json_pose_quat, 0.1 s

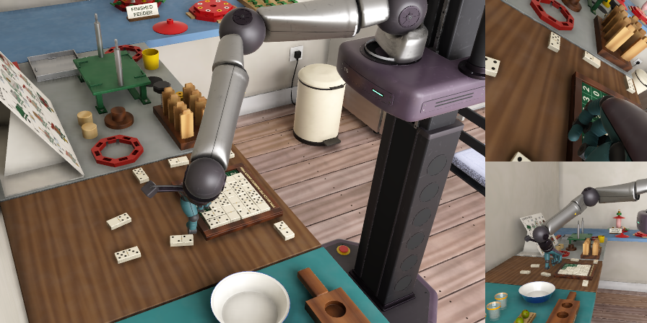R 581 28 36, 3 -1 -100, -26 -97 0, 19, tips 16 23 106, 17 71 108, 6 44 73, -10 40 65, -21 39 59. Base. Camera 910 896 869, -38 -72 -58, -89 45 3
{"arm": {"position": [0.581, 0.028, 0.036], "rotation": [0.005, 0.991, -0.130, 0.016], "gripper": 0.019, "thumb": [0.016, 0.023, 0.106], "index": [0.017, 0.071, 0.108], "middle": [0.006, 0.044, 0.073], "ring": [-0.010, 0.040, 0.065], "little": [-0.021, 0.039, 0.059]}, "base": [0.000, 0.000, 0.000]}

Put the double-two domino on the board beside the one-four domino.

{"arm": {"position": [0.608, 0.046, 0.025], "rotation": [0.002, 0.985, -0.172, 0.000], "index": [0.017, 0.069, 0.107], "middle": [0.006, 0.044, 0.075], "ring": [-0.010, 0.040, 0.066], "little": [-0.021, 0.039, 0.060]}}
